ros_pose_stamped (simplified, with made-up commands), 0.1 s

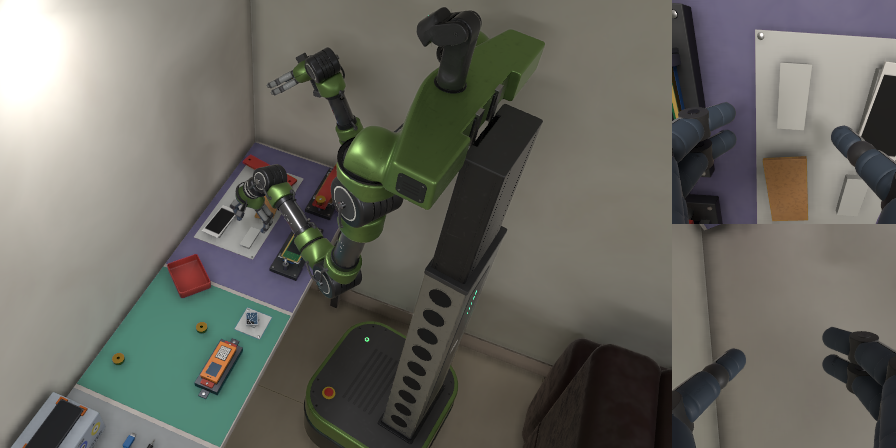R 603 -184 1227, 73 14 -67, -5 99 16, 58, tips 0 -38 146, 12 37 147, -12 37 147. L 522 72 893, -2 -2 -100, 99 15 -2, 72, tips 0 45 145, 12 -44 146, -12 -44 146. Base. Camera -318 1097 2445, 31 -57 -76, -84 -54 7
right_pose: {position: {x: 0.6034, y: -0.1844, z: 1.2272}, orientation: {x: 0.010, y: 0.913, z: 0.084, w: 0.398}}
right_gripper: {position: 0.0582}
right_thumb: {thumb_x: 0.0000, thumb_y: -0.0383, thumb_z: 0.1456}
right_index: {index_x: 0.0115, index_y: 0.0370, index_z: 0.1466}
right_middle: {middle_x: -0.0115, middle_y: 0.0370, middle_z: 0.1466}
left_pose: {position: {x: 0.5223, y: 0.0722, z: 0.8928}, orientation: {x: -0.651, y: -0.759, z: 0.013, w: 0.003}}
left_gripper: {position: 0.0723}
left_thumb: {thumb_x: 0.0000, thumb_y: 0.0453, thumb_z: 0.1451}
left_index: {index_x: 0.0115, index_y: -0.0441, index_z: 0.1463}
left_middle: {middle_x: -0.0115, middle_y: -0.0441, middle_z: 0.1465}
base: {forward: 0.0000, left: 0.0000, turn_left: 0.000}

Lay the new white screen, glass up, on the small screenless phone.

right_pose: {position: {x: 0.6032, y: -0.1843, z: 1.2273}, orientation: {x: 0.010, y: 0.913, z: 0.084, w: 0.398}}
right_gripper: {position: 0.0581}
right_thumb: {thumb_x: 0.0000, thumb_y: -0.0386, thumb_z: 0.1456}
right_index: {index_x: 0.0115, index_y: 0.0371, index_z: 0.1462}
right_middle: {middle_x: -0.0115, middle_y: 0.0371, middle_z: 0.1462}
left_pose: {position: {x: 0.5916, y: 0.0906, z: 0.8890}, orientation: {x: -0.656, y: -0.755, z: 0.006, w: 0.000}}
left_gripper: {position: 0.0729}
left_thumb: {thumb_x: 0.0000, thumb_y: 0.0453, thumb_z: 0.1450}
left_index: {index_x: 0.0115, index_y: -0.0445, index_z: 0.1463}
left_middle: {middle_x: -0.0115, middle_y: -0.0445, middle_z: 0.1465}
base: {forward: 0.0001, left: -0.0002, turn_left: 0.000}
